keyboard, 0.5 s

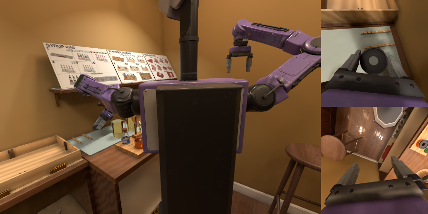R 437 3 827, 0 100 0, -100 0 7, 94. L -456 343 946, -58 73 -38, -55 -1 83, 77. Base. Camera 428, -1 23 97, 100 4 0

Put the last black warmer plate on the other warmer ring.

L> d74 r36 s78 q10 x13
